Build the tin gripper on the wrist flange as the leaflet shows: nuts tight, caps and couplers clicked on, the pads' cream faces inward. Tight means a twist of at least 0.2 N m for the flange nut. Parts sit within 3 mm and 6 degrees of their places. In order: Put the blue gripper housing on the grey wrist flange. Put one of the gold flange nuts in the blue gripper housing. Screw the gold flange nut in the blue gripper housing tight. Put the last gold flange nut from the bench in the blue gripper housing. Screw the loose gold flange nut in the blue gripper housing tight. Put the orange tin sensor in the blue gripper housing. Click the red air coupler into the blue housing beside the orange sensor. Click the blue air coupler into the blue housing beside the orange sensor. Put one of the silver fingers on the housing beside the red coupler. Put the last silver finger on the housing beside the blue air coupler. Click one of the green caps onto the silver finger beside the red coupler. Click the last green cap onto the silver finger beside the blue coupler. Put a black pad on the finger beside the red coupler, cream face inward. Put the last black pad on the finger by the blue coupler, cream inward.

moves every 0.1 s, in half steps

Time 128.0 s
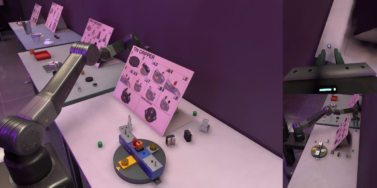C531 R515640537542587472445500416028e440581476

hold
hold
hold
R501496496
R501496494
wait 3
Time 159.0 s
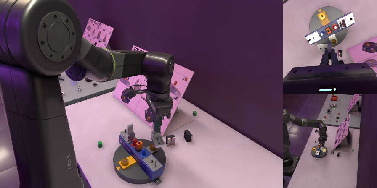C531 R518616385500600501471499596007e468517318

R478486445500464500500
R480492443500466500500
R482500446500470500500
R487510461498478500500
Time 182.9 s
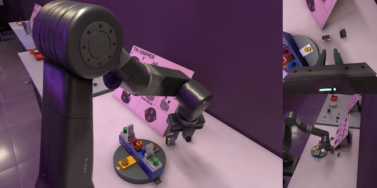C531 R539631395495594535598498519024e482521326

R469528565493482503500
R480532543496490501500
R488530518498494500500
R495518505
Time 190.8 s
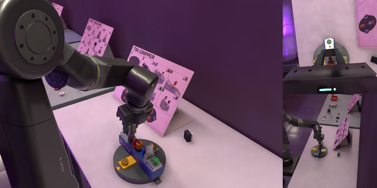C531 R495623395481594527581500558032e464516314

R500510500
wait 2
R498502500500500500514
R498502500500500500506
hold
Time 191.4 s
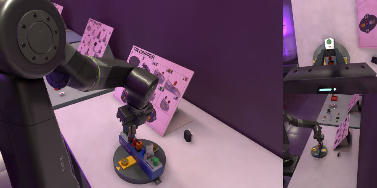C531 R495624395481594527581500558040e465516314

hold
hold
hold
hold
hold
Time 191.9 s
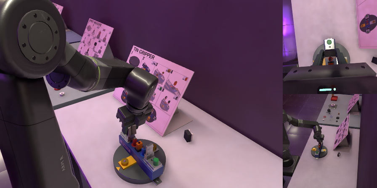C531 R495624395481594527581500558038e465516314

R500478498500500500506
R502456498500502500500
R506446501500508500500
R513448505500516502500
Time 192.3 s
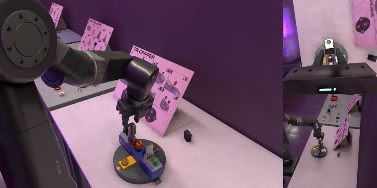C531 R496615395482594528584500554044e463516310

R531464510498526502500
R546482515497534504500
R552498516497538504500
R552504516497538504500
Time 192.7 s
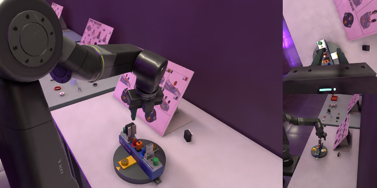C531 R506612398487594530595503531044e464516312

R548510515495536503500
R546512515495536503500
R543512512493536505500
R539512509493536505500
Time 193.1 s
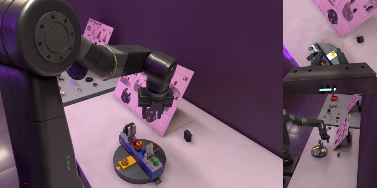C531 R516615402492595528600507504044e468517318

R537514509493536505500
R537512509493536505500
R539512509491536504500
R539514509491536504500
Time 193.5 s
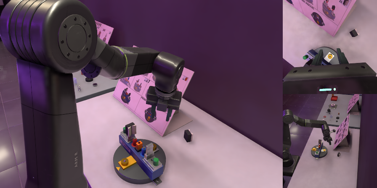C531 R524618404495597524597510476044e473519325

R537514509493536505500
R537512509495536503500
R537512509495536503500
R537512509493536503500
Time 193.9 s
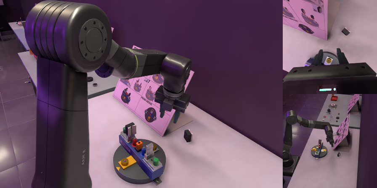C531 R532621406498598520586512450044e477522331

R537514509493536503500
R537514511496536501500
R537514509494536501500
R537516507491536502500
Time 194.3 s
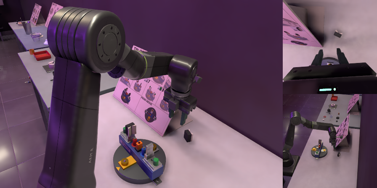C531 R541624409502599515569510428044e482525338

R537518507491536504500
R537520507491536504500
R537522509491536502500
R533528508489534502500
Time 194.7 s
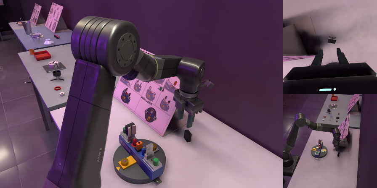C531 R549629411502600507546506412044e489530346

R529532506489532504500
R526536503491530504500
R516534501493522503500
R506528499496512501500
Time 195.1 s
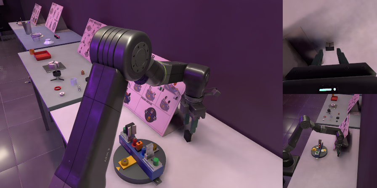C531 R554637412500600500528501404044e495536353

R500516500
hold
R498498498
hold
hold
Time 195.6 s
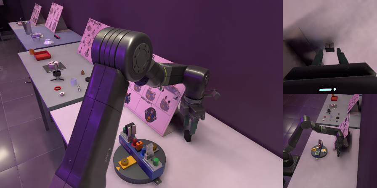C531 R554639412500600500527500404044e495537354

hold
hold
R498498498
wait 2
R498512498
R498526498
R498534498
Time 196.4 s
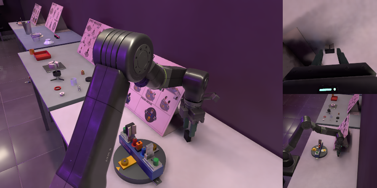C531 R554642412500600500528500404044e496538355

R498536498
R498530498
R498522498
R498512498
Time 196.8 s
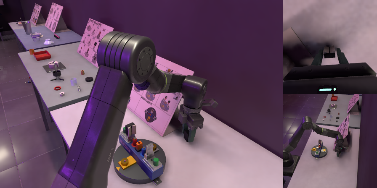C531 R553649412500600500528500404044e497540357

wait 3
R500498498500500500460
R500498498500500500460
R500498498500500500460
hold
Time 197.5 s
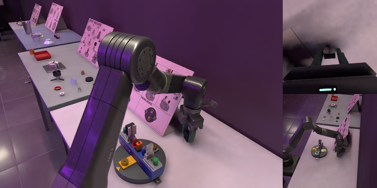C531 R554649412500600500528500404034e498540357

hold
R498498500500500498490
R498498500500500498490
R498498498500500500490
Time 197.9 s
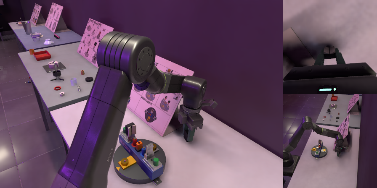C531 R553649412500600500528500404032e497540357

hold
hold
hold
R498480498500496500500
R497462493500490500500
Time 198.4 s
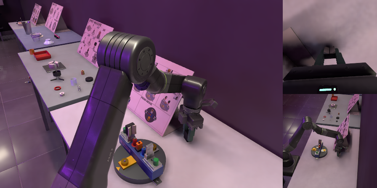C531 R553647412500600500529500404032e497540357

R492454480500480500500
R488456467500470500500
R485460461500466500500
R483466458500464500500
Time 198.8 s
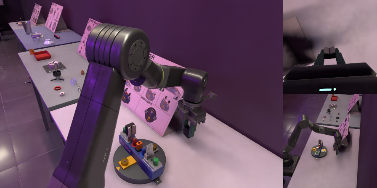C531 R551638406500600500547500412032e493534350

R483472458500462500500
R483474458500462500500
R483476460498462500500
R483476460498462500500
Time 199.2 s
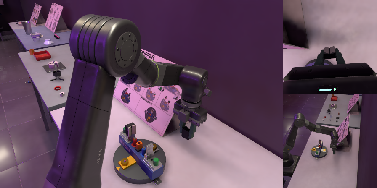C531 R548633397500600500571500429032e489528342

R481476462500464500500
R480476464500464500500
R478478465500462500500
R478478467500462500500
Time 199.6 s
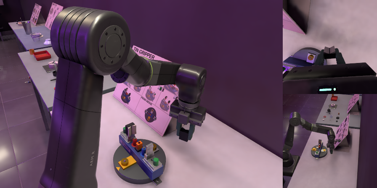C531 R544628390500600500588500452032e484524334

R475476469498464500500
R473476471498464500500
R471478472500462502500
R471478472500462502500
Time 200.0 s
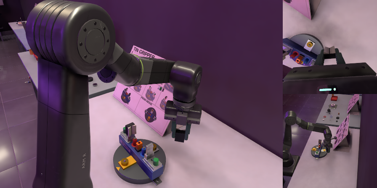C531 R538623383500600500598500479032e478521327

R470478474500462500500
R468476476500464500500
R465476479500464500500
R463476481500462500500
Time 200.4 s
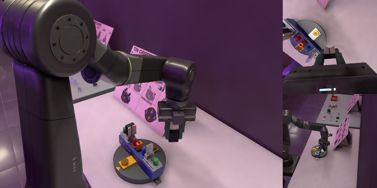C531 R531618378500600500600500507032e472518320

R461476482500462500500
R459478482500464500500
R457478482498464500500
R455478479498462500500
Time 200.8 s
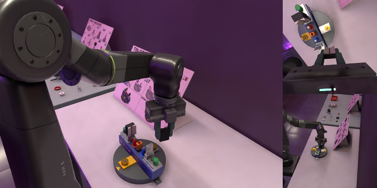C531 R522613375501600500594499535032e466516312

R453482479500464502500
R455488479500468502500
R466504486500478500500
R479516492500486500500
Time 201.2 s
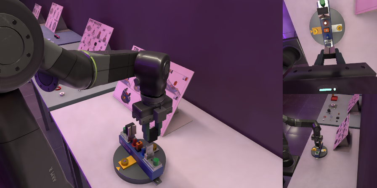C531 R513611371501600500583500556032e461515304

R492514499
hold
R500500498
hold
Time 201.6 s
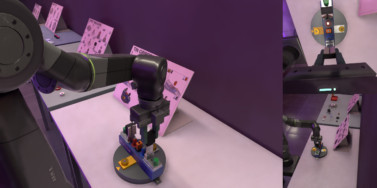C531 R512613370500600499582500558032e461515304

R500500500
R500508500
R500518500
R500522500
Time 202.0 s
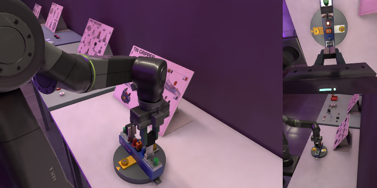C531 R512615370501600499582500558032e461515305

R500522500
R498522500502500500500
R500520500
R500520498
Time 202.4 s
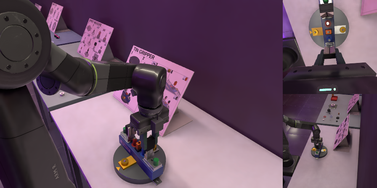C531 R512620371500600500582500558032e463515307

R500522498
R500522500
R500518500
R498510498
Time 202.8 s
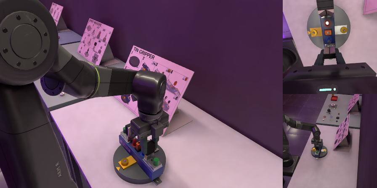C531 R512625371500600500582500558032e464516310

hold
hold
R500500500
R500500500500498500514
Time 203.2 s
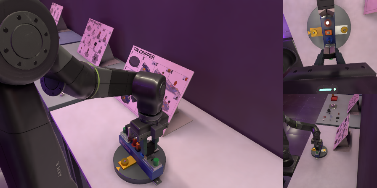C531 R512625370500600500582500558032e464516310

R500500500500498500506
hold
hold
hold
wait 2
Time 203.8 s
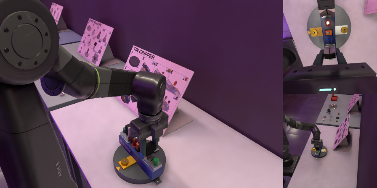C531 R512625371500600500581500558038e464516310

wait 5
R500500500
hold
hold
R500480498500500500540
R500460500502500500540
R497446504504500499540
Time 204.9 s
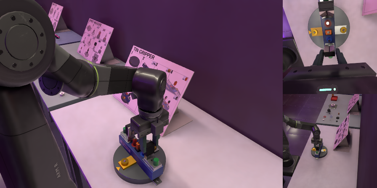C531 R512621371500600501581499558038e463515307

R496440511509500496540
R487436524518500489540
R480436539525500486540
R478440543527500487526
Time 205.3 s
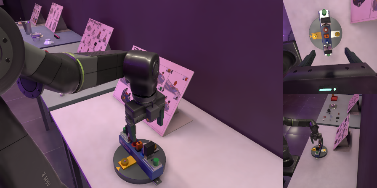C531 R509607376507599513581487558105e458515297

R480448543525500486500
R482470533518500491500
R485490524511500496500
R493500515
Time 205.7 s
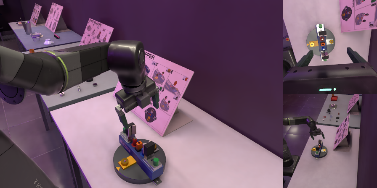C531 R505600383514595526579473555110e456515291

R497500506502500498500
R500500500
hold
hold
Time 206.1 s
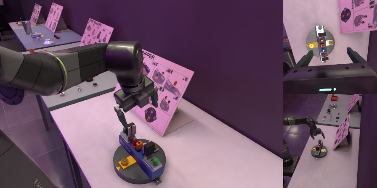C531 R505600384515595527579472554110e456515290

hold
hold
hold
hold
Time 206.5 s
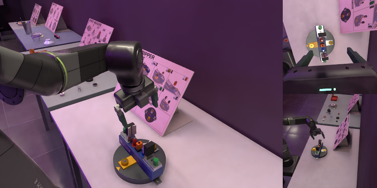C531 R505600384515595527579472554110e456515290

hold
hold
hold
hold
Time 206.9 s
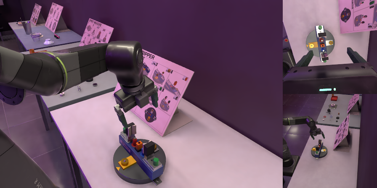C531 R505600384515595527579472554110e456515290

done
